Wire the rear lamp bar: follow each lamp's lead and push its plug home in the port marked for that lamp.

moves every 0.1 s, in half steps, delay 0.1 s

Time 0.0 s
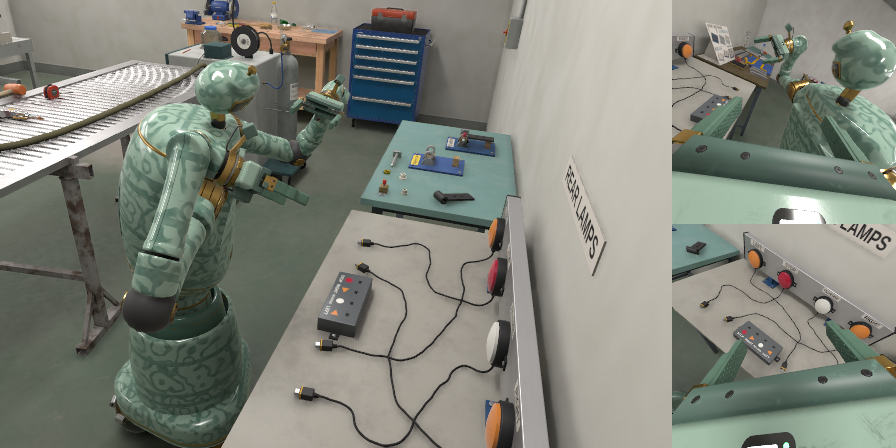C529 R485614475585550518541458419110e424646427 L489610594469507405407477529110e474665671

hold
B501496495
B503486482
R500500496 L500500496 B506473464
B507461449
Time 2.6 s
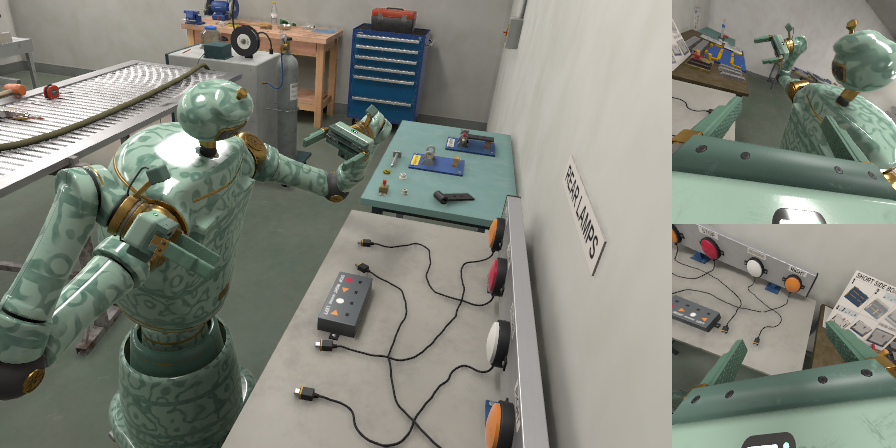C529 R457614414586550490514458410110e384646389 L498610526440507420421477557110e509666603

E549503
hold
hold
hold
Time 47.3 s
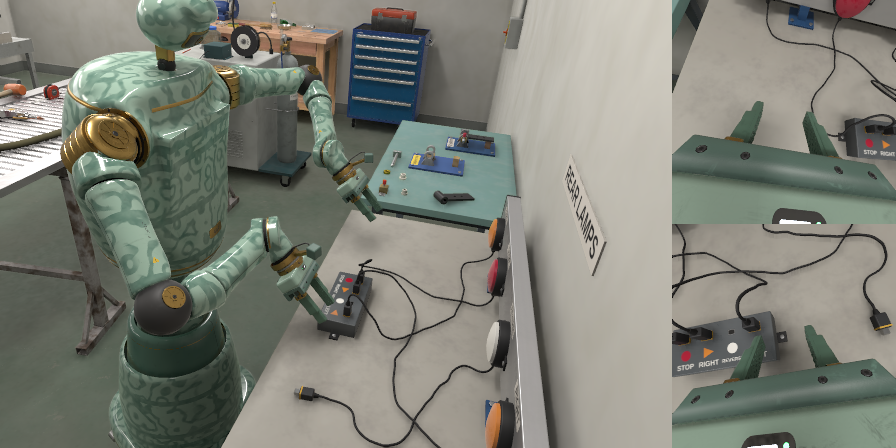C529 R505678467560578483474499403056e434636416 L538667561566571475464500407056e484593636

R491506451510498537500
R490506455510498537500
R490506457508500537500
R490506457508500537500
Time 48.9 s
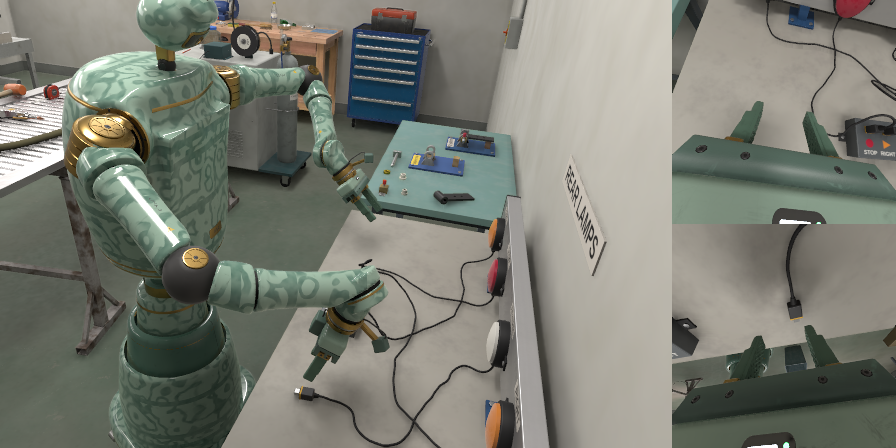C529 R498682432462592508480500402056e448618413 L538667561566571475464500407056e484593636

R497500490500500508500
R499500496
hold
hold
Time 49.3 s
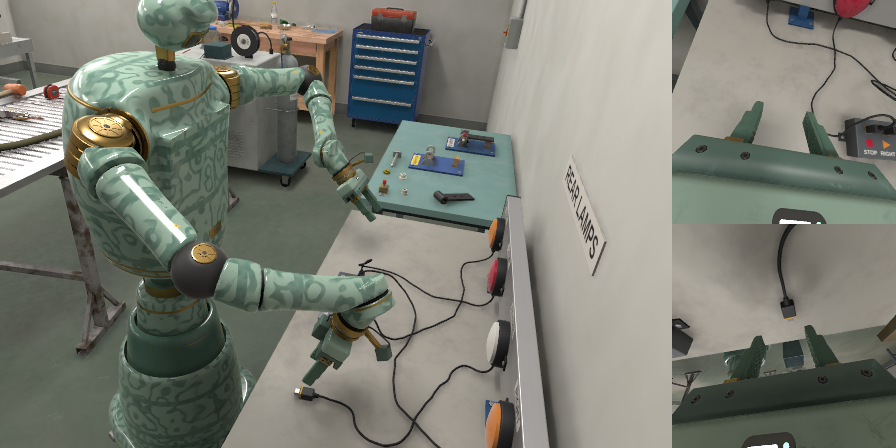C529 R498682430457590509480500402056e451617416 L538667561566571475464500407056e484593636

R499506496
R498516492
R497532488
R498542484
R499540488
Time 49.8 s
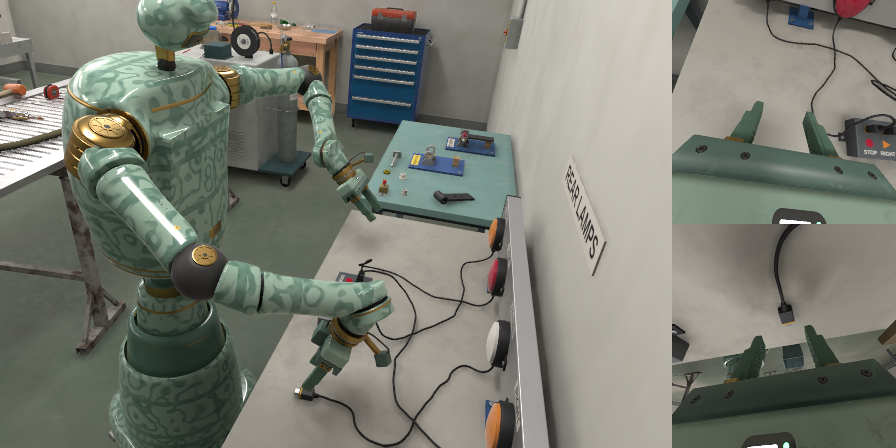C529 R498686428457590509480500402056e451619417 L538667561566571475464500407056e484593636

R498534494
R499524498
R498516501
R498508501
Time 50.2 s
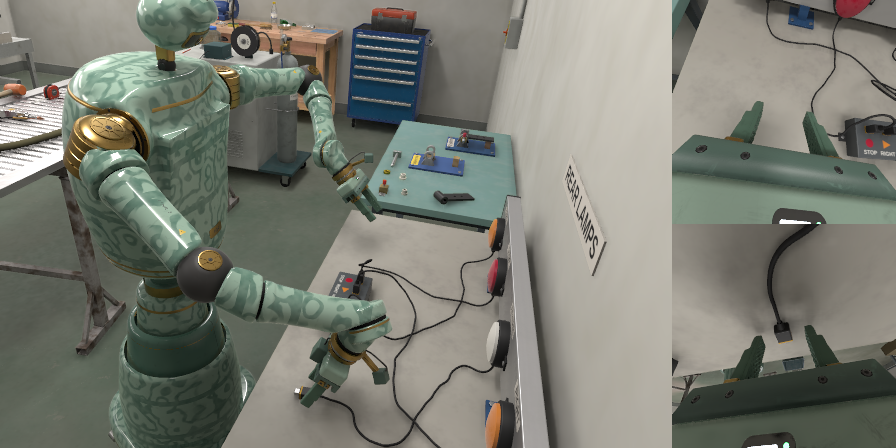C529 R498694426457590509480500402056e452622421 L538667561566571475464500407056e484593636

hold
hold
R500498500500500500460
R500498500500500500460
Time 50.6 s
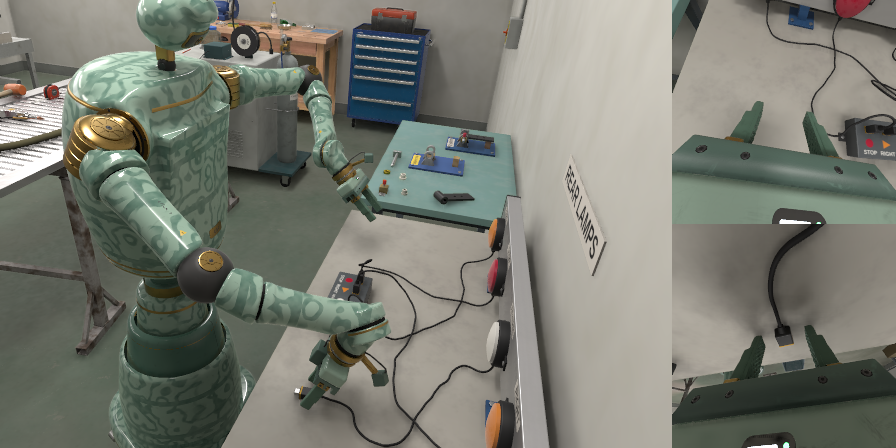C529 R498695426457590509480500402044e452623421 L538667561566571475464500407056e484593636

R500498500500500500460
R500500500500500500479
hold
hold
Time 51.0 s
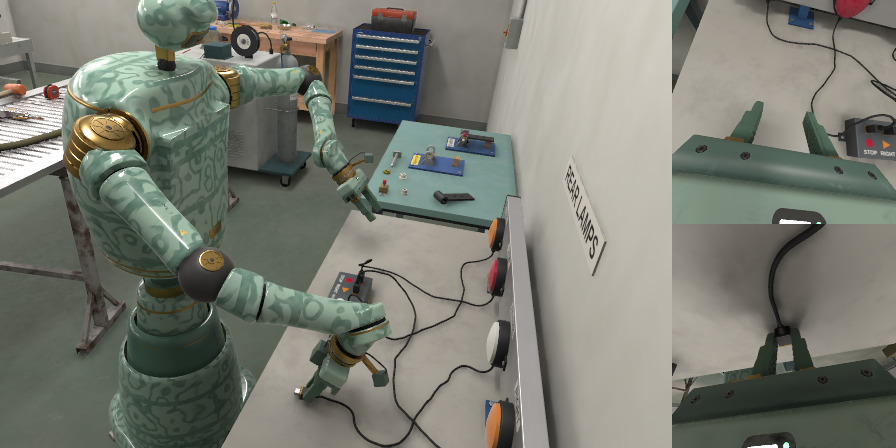C529 R498695426457590509480500402020e452623421 L538667561566571475464500407056e484593636

R500492500499500496500
R502482501498500492500
R503468505496500485500
R506460513496500476500
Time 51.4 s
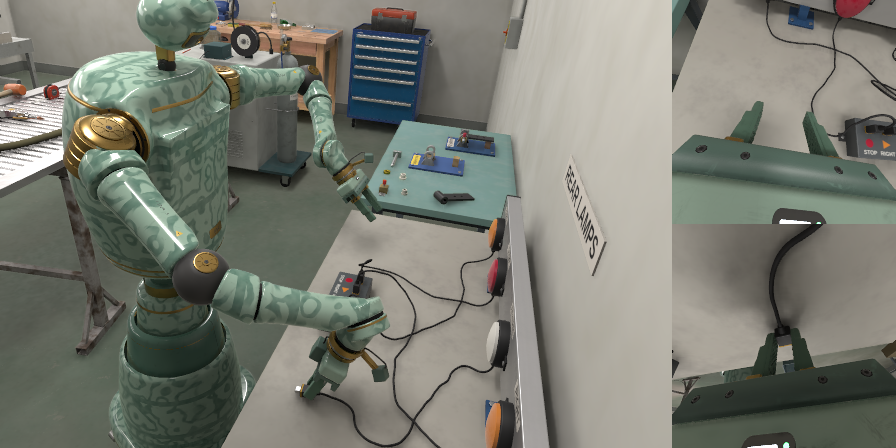C529 R498692427461592507480499402020e450622419 L538667561565571475464500407056e484593636

R506462529494500471500
R509466547494502469500
R509470558493502467500
R512472559493500465500
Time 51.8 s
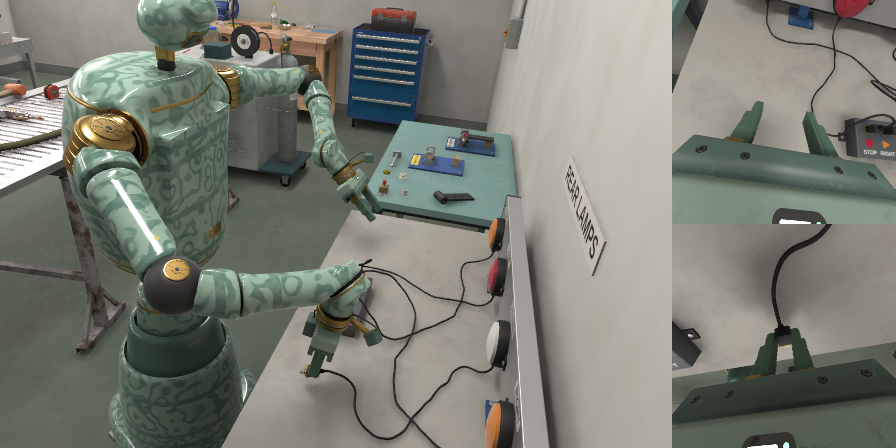C529 R500684434483598502479499402020e442620409 L538667561566571475464500407056e484593636

R512472559493500465500
R512472559493500465500
R512472559493500465500
R512470559493502465500
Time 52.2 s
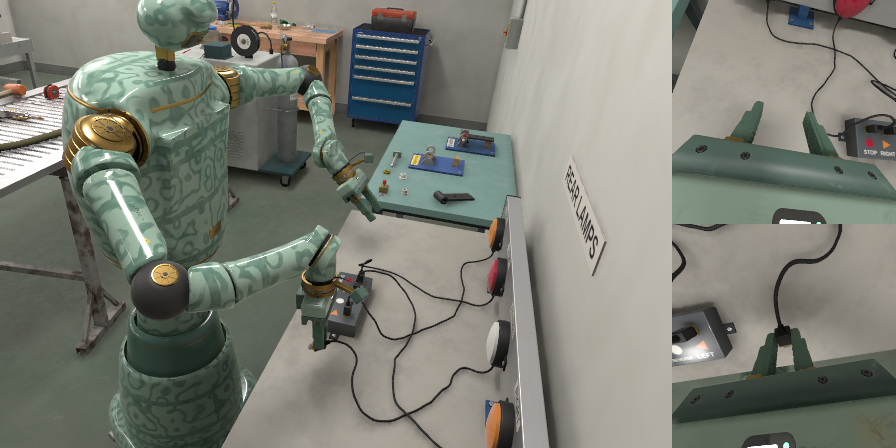C529 R502678447510599496478498402020e438620406 L538667561566571475464500407056e484593636

R512470559493502465500
R512470559493500465500
R512468561491500465500
R512470561491500465500
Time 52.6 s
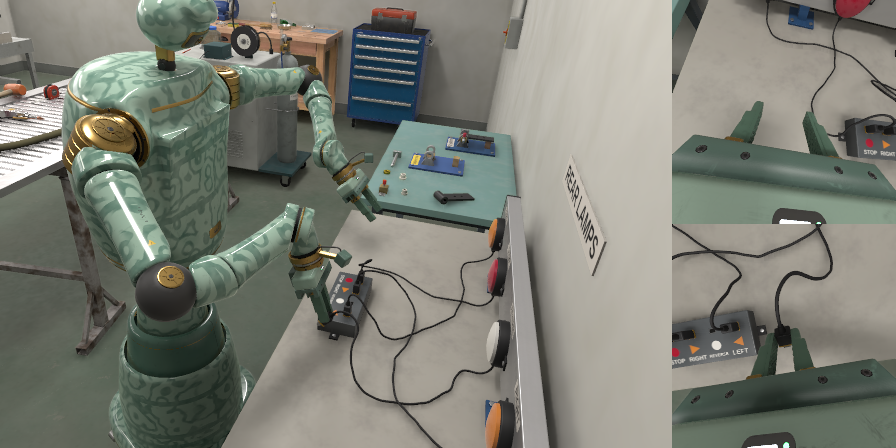C529 R505671460535593490476499403020e439623408 L538667561566571475464500407056e484593636

R515474562492500463500
R517478562492500463500
R519482561491500465500
R521486563491502465500
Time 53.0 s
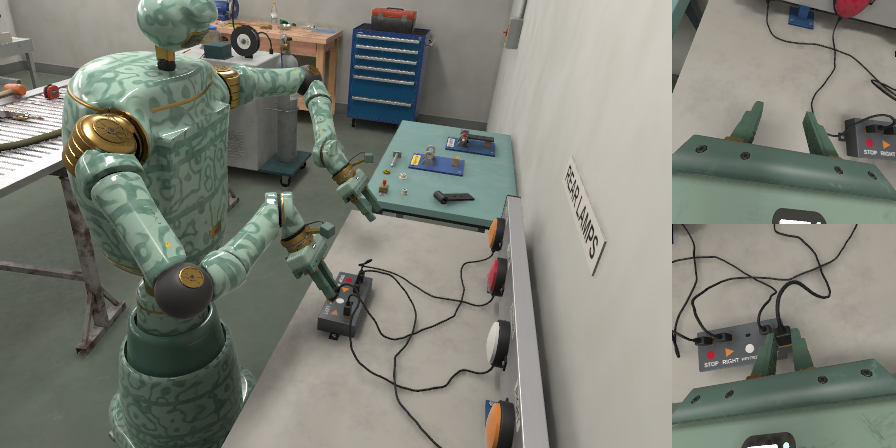C529 R508666473558580484475499403020e444627416 L537667561566571475464500407056e484593636

R524496558490502463500
R524506551492500463500
R527516538493500467500
R526526526492500471500
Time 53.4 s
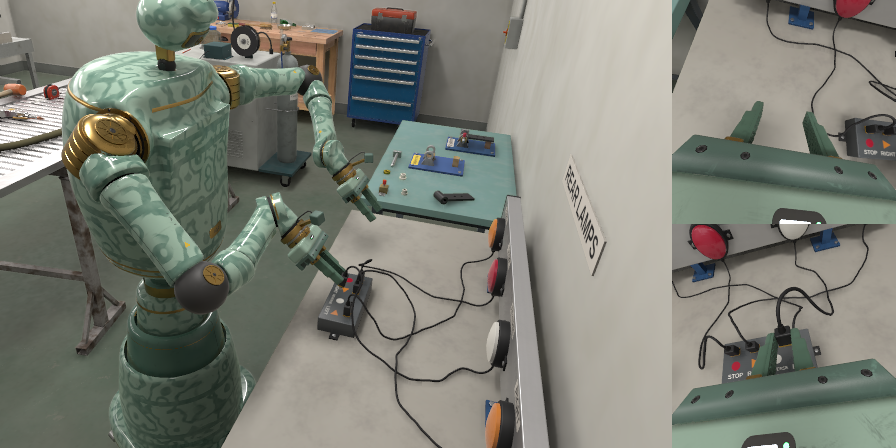C529 R514666485577560478473499404020e448634427 L538667561566571475464500407056e484593636

R522530513493498475500
R518528504495498481500
R514522498497500488500
R508514498498500494500
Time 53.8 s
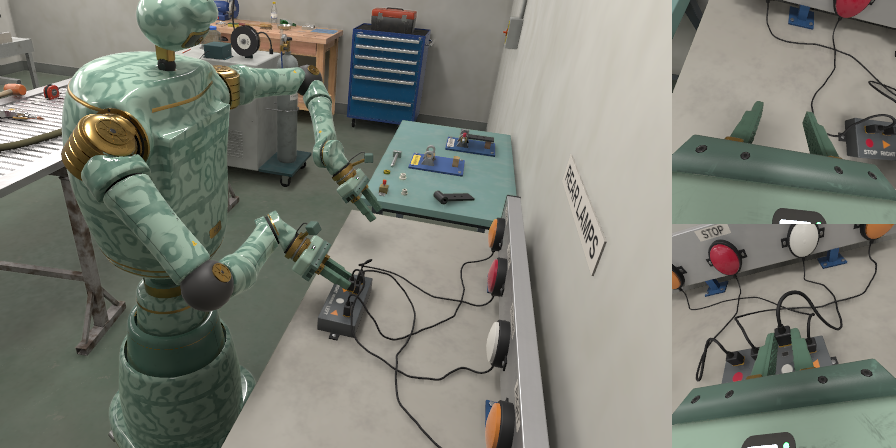C529 R518672488586546476473500404020e449637432 L538667561566571475464500407056e484593636

R503508497499500496500
R499502498
hold
hold
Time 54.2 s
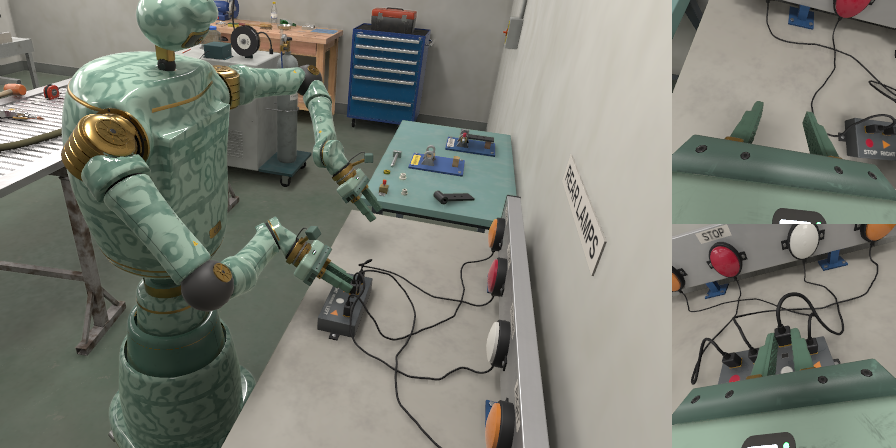C529 R519674487587543476473500404020e449637433 L538667561566571475464500407056e484593636

R500508506
R501518512
R501526512
R498528509
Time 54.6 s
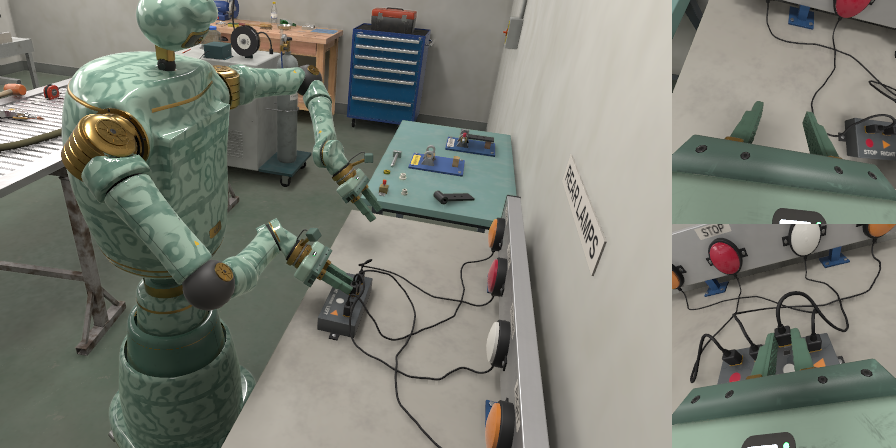C529 R520677489587543475473500404020e449639436 L538667561566571475464500407056e484593636

R497524505
R499522502
R500520500
R500520500
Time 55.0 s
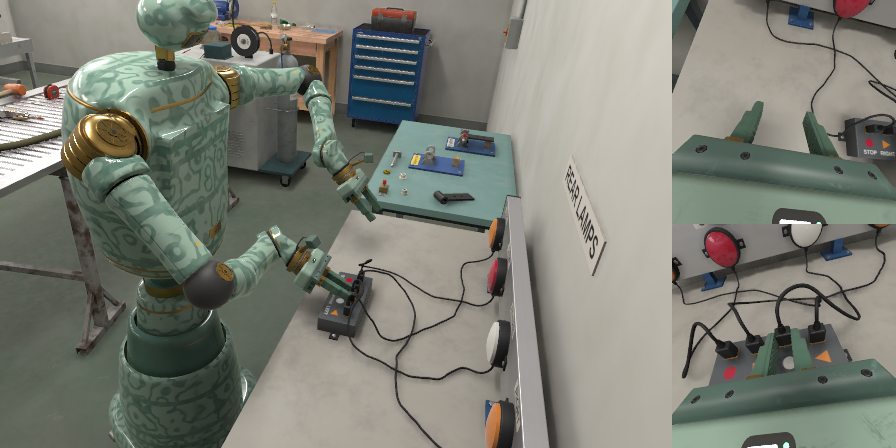C529 R519682490587543475472500404020e448640437 L537667561566571475464500407056e484593636

R500524500
R500530500
R500532500
R500534500
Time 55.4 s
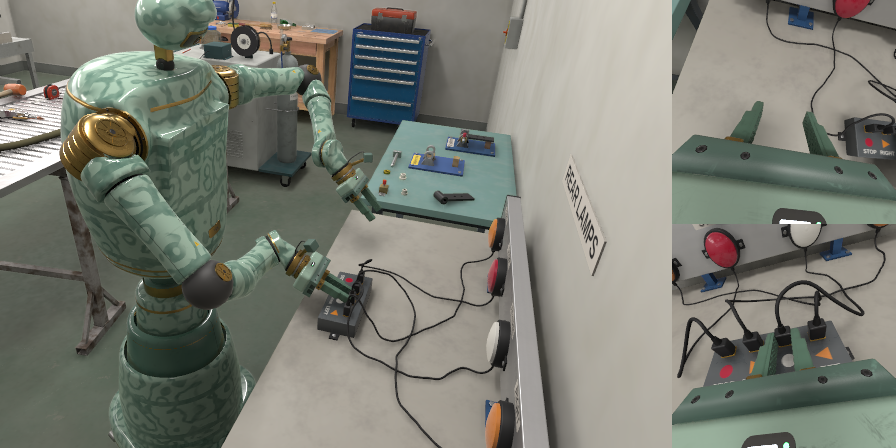C529 R519683490588541474472500404020e448641438 L537667561566571475464500407056e484593636

hold
hold
R500524500
R500514500e509490494
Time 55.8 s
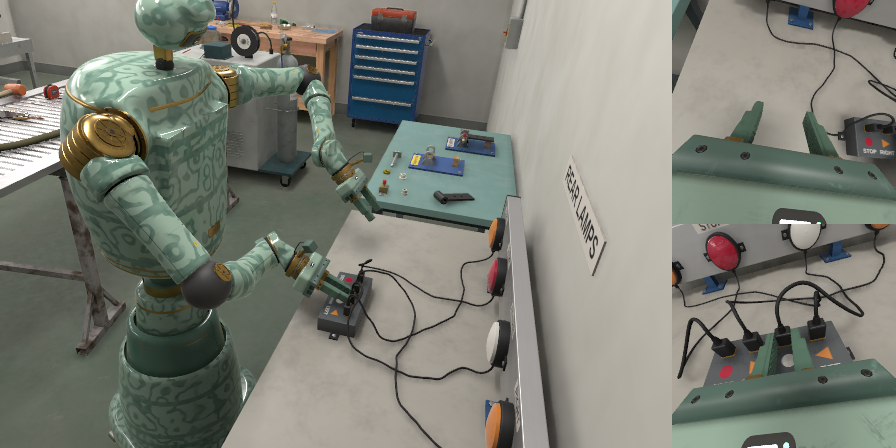C529 R519683490588539474472501404020e448641438 L537667561566571475464500407056e484593636

R500506500
R498498501
R498496501
hold
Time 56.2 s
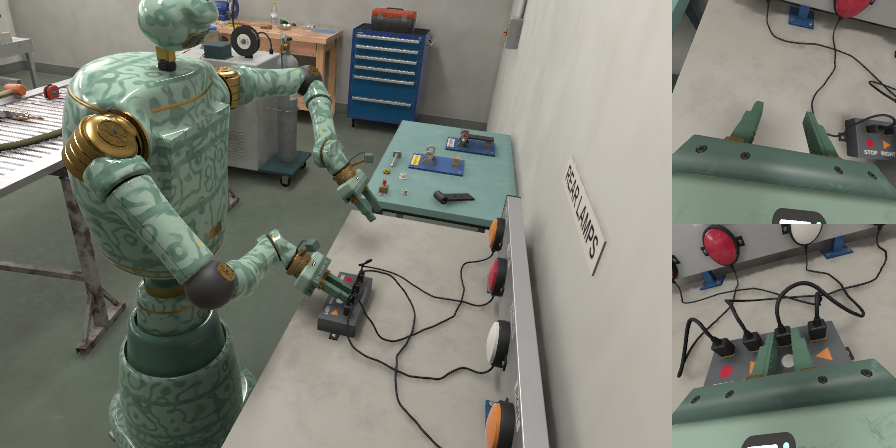C529 R520683490587543475473500404020e449640437 L538667561565571475464500407056e484593636

hold
R498498501500500500513
hold
hold
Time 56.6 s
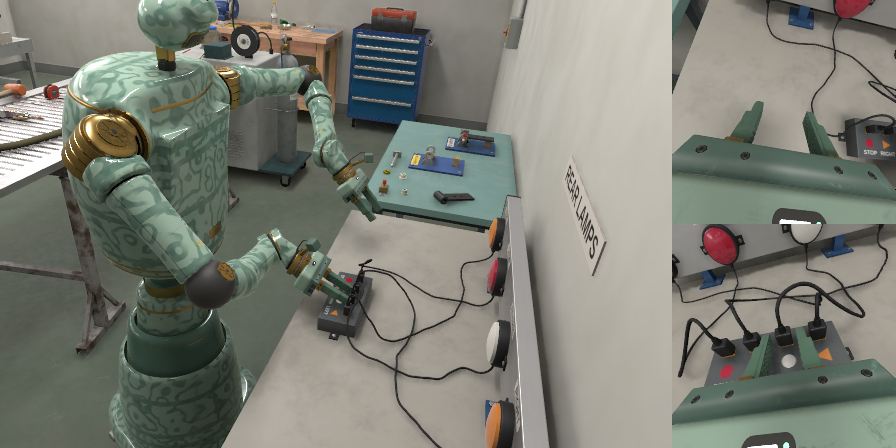C529 R519683490587543475473500404033e449640437 L538667561566571475464500407056e484593636

R498500501
R496498501501500502500
R492494502502500506500
R485488504503500512500
R473484507505500517500
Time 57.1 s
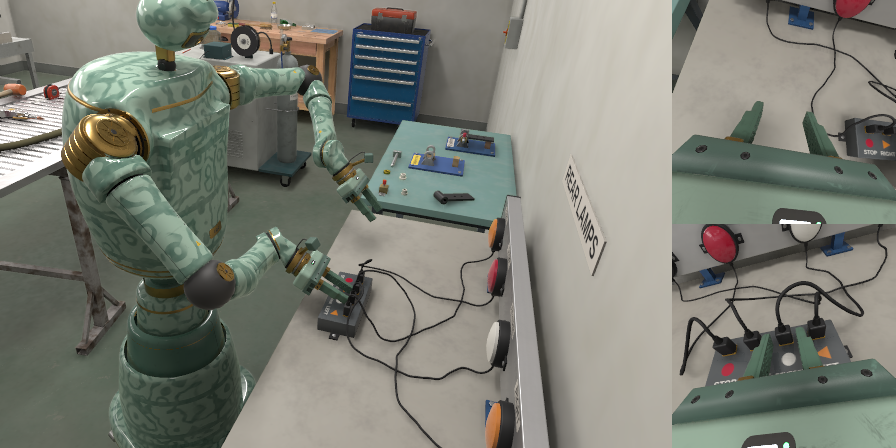C529 R519683490586545476473500404033e449640437 L538667561566571475464500407056e484593636

R465480493506500521500
R460474467506498523500
R461470440505498519500
R468472420504498514500
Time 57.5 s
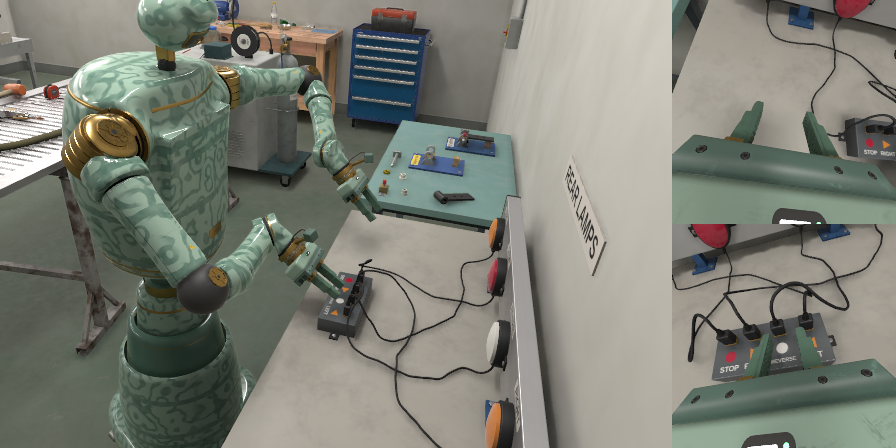C529 R511678488578559479474500403033e446639431 L538667561566571475464500407056e484593636

R475474407503496510523e465446408
R482474401503494510500
R489476404501494510500
R497478412501494510500
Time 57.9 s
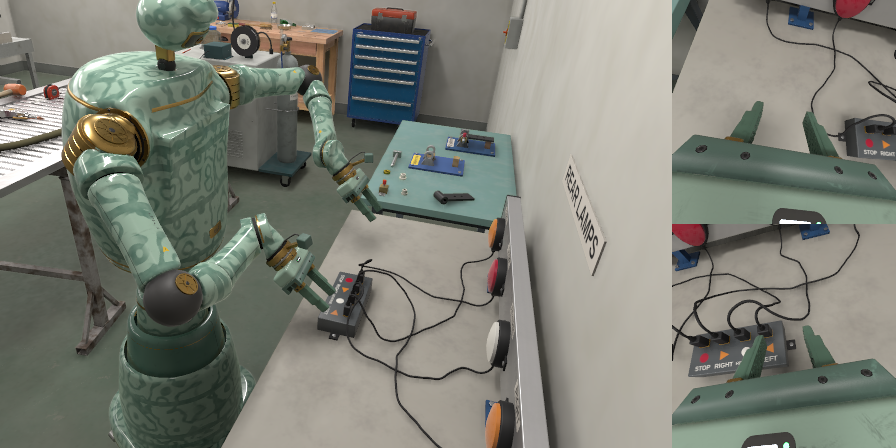C529 R506672469574566483478500403056e438628411 L538667561566571475464500407056e484593636

R501482425503496510500
R503486441502496508500
R503488458
R503492472501498504500
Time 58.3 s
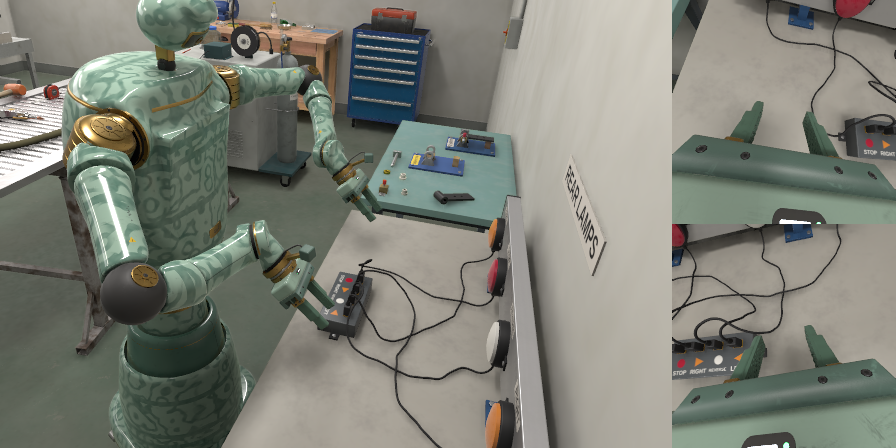C529 R506668453570571487482500402056e429617399 L537667561566571475464500407056e484593636

R500496485
hold
hold
R500500500
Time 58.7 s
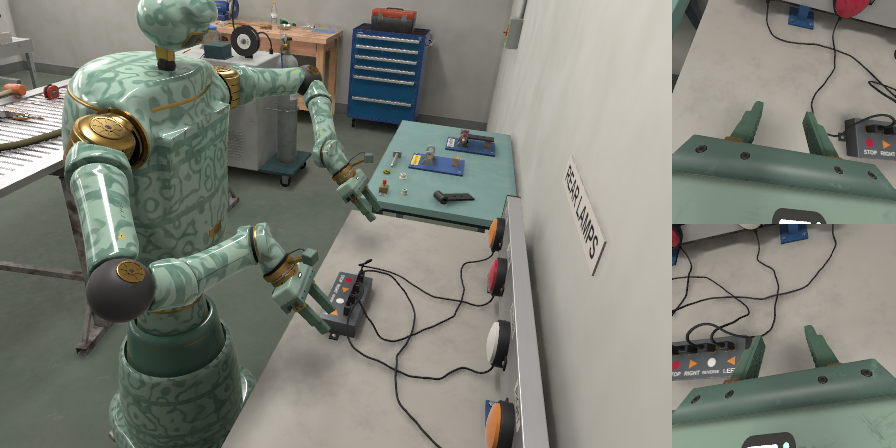C529 R506667449569572488483500401056e427614397 L538667561566571475464500407056e484593636

hold
hold
hold
hold
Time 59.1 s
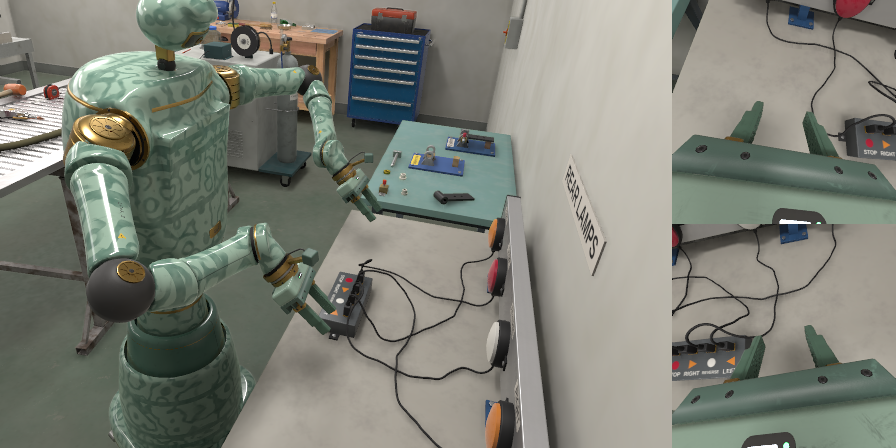C529 R506667449569572488483500402056e427614397 L538667561566571475464500407056e484593636

hold
hold
hold
hold
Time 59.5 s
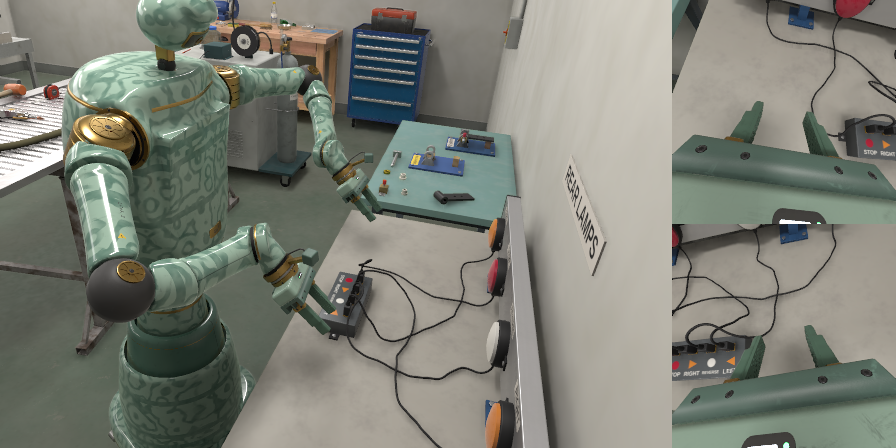C529 R506667449569572488483500402056e427614397 L538667561566571475464500407056e484593636

done
